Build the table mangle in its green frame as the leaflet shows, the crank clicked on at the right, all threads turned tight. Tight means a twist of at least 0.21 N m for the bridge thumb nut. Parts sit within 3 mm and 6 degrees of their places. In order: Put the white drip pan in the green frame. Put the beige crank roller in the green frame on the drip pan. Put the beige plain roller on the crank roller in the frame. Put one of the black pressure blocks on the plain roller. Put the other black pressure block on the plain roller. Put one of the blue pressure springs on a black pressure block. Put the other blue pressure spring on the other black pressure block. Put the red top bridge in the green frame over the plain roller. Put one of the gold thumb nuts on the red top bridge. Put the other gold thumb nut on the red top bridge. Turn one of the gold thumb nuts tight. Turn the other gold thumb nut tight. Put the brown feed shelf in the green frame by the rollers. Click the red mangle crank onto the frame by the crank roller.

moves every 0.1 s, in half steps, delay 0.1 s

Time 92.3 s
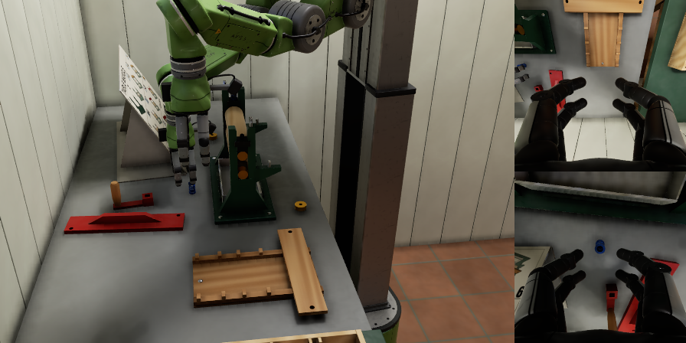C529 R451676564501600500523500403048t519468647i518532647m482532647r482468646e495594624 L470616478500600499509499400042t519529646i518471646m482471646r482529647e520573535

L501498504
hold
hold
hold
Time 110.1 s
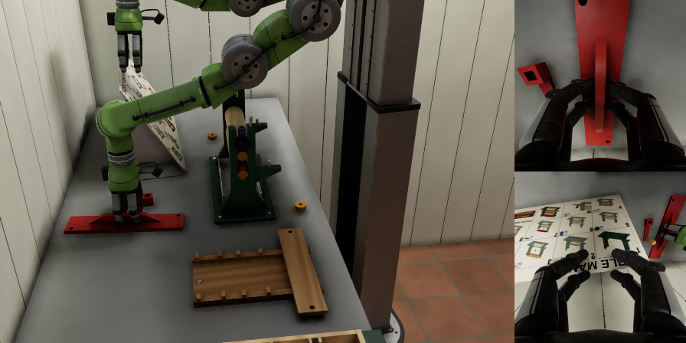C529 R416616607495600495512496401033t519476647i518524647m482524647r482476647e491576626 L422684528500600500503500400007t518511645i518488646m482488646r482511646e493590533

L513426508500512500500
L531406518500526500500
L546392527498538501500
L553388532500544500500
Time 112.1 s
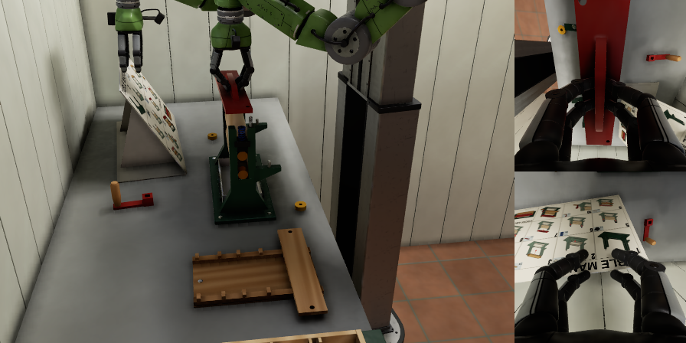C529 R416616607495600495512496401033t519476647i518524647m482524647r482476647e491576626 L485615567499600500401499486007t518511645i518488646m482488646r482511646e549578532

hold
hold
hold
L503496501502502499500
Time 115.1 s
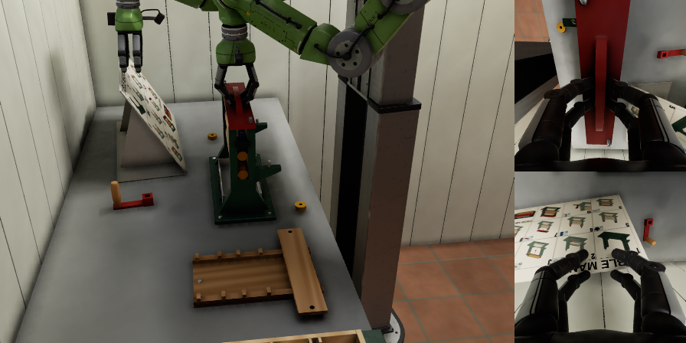C529 R416616607495600495512496401033t519476647i518524647m482524647r482476647e491576626 L487625568501600501401501489012t519514645i518486646m482486647r482514647e551585531

Lt500510501i500490500m500490500r500510500
Lt500507501i500493500m500492500r500508500
Lt500504501i500496500m500496500
L503496501r500501500
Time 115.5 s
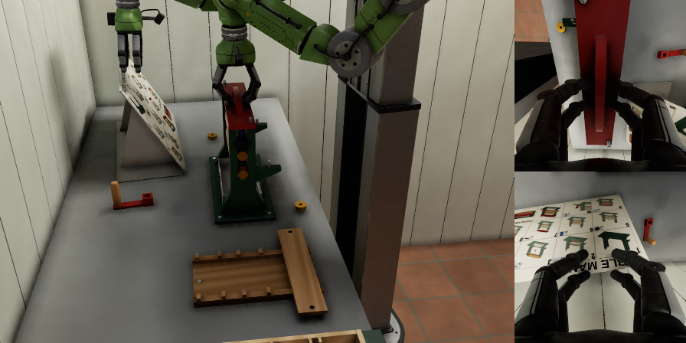C529 R416616607495600495512496401033t519476647i518524647m482524647r482476647e491576626 L487625568501600501401501489028t519522646i518478646m482478646r482522646e551585531

L503480501e493500504
L501464502
L501456502
L503460501
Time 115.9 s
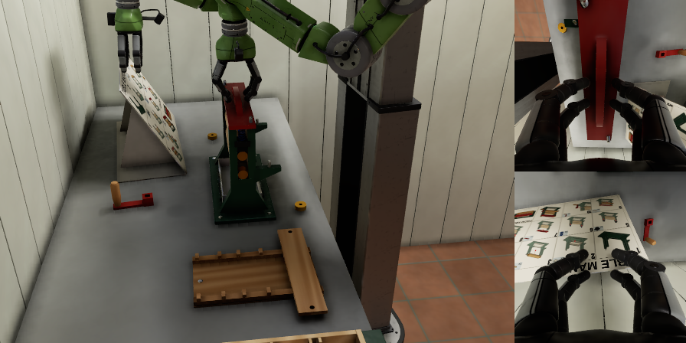C529 R416616607495600495512496401033t519476647i518524647m482524647r482476647e491576626 L487620568501600502401501489030t519523646i518477646m482477646r482523646e550582531

L503474501
hold
hold
hold
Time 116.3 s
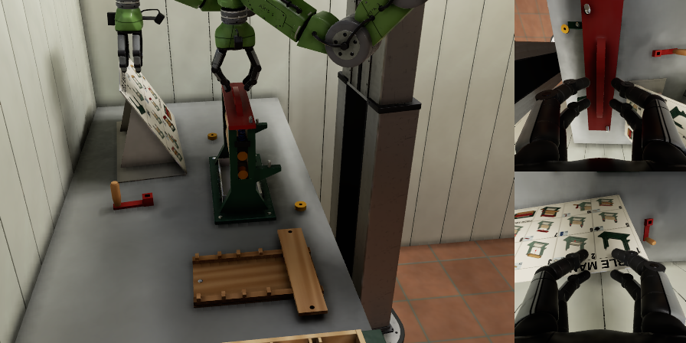C529 R416616607495600495512496401033t519476647i518524647m482524647r482476647e491576626 L487616568501600501401501489030t519523646i518477646m482477646r482523646e549580532

hold
B494499500
B484498500
B471496500
B460494499
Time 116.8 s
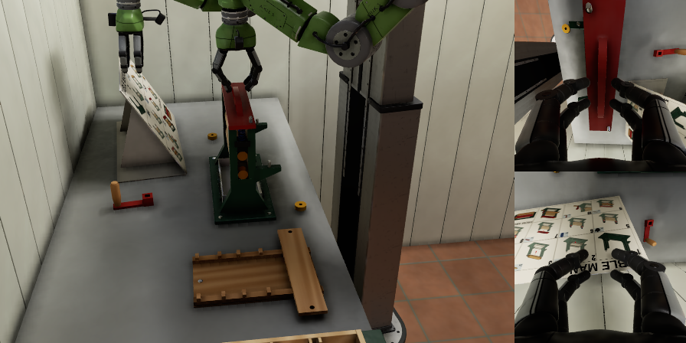C529 R418617608496600495512496401033t519476647i518524647m482524647r482476647e497576629 L489616569502600502401502489030t519523646i518477646m482477646r482523646e555580534

L515496504 B450492499
B443491499
B439490499
B437490499
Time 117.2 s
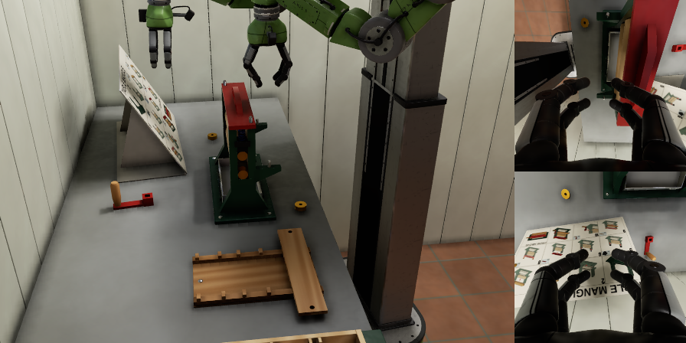C529 R438616616495600495511496401033t519476647i518524647m482524647r482476647e513576635 L509616577501600501401501489030t519523646i518477646m482477646r482523646e571579540

B436490499
B438490499
B443490499
B449492499
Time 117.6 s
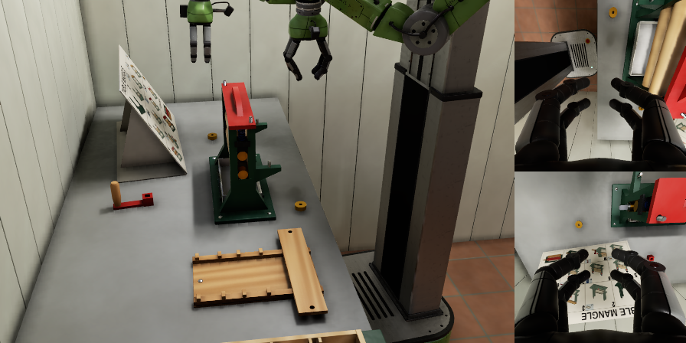C529 R463616627495600495511496401033t519476647i518524647m482524647r482476647e538576646 L534616587501600501401501490030t519523646i518477646m482477646r482523646e596580551

B457494499
B468495500
B480496500
hold
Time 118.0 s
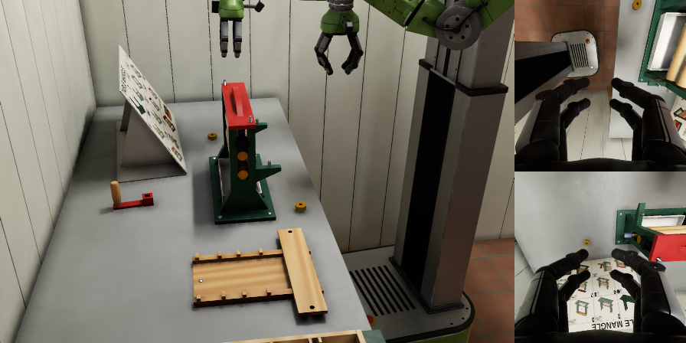C529 R482615635494600495511496401033t519476647i518524647m482524647r482476647e555576653 L552615595500600501401500490030t519523646i518477646m482477646r482523646e613580558

hold
hold
hold
hold
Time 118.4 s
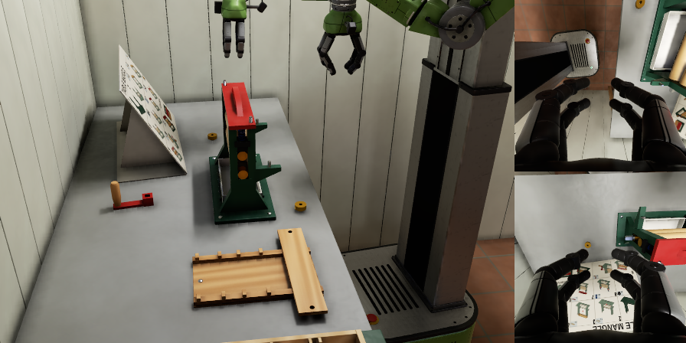C529 R481616635495600495511496401033t519476647i518524647m482524647r482476647e557576654 L552616595501600501401501490030t519523646i518477646m482477646r482523646e615580559

hold
hold
hold
hold
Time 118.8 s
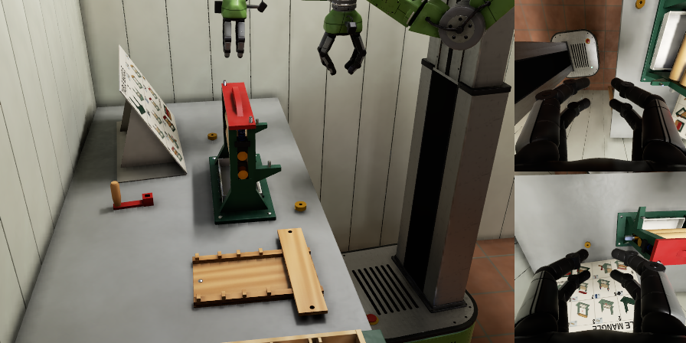C529 R482616635495600495511496401033t519476647i518524647m482524647r482476647e557576654 L553616596501600501401501490030t519523646i518477646m482477646r482523646e615580559

hold
hold
R497524507500492500500t500501500i500499500m500499500r500501500
R492552513502484499500
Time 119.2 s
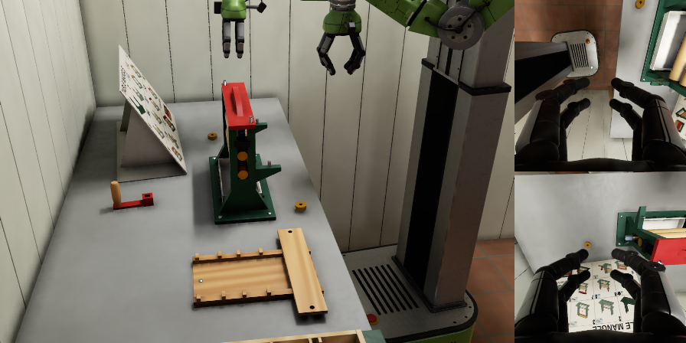C529 R482616635495600495511496401033t519476647i518524647m482524647r482476647e557576654 L552616596501600501401501490030t519523646i518477646m482477646r482523646e615580559

R482580517502474499500
R472600519503468501500i500499500
R466612520504466499500
R464612519504466499500
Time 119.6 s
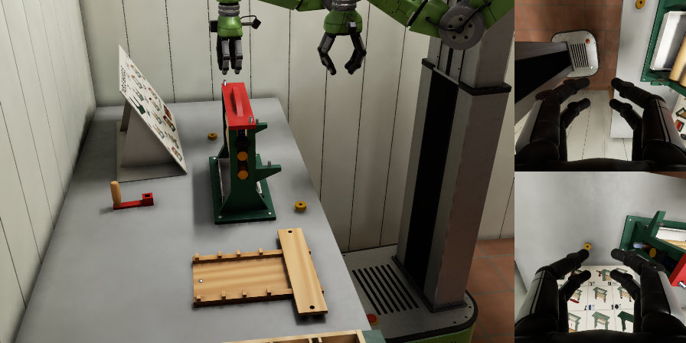C529 R478632638497600496528497404031t519477647i518524647m482523647r482477647e554582654 L553616596501600501401501490030t519523646i518477646m482477646r482523646e615580559

R466612518503466501500
R467612519501464502500
R468610521504464502500
R469606518504466502500
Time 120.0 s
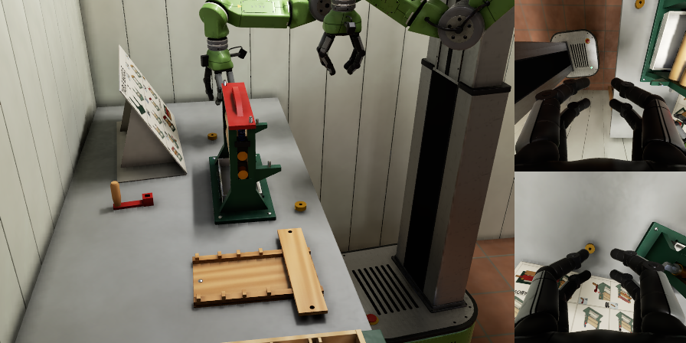C529 R470657642500600498551498414031t519477647i518523647m482523647r482477647e546587655 L553616596501600501401501490030t519523646i518477646m482477646r482523646e615580559

R474586515501472502500
R482562512501480502500
R490532507502490503500
hold
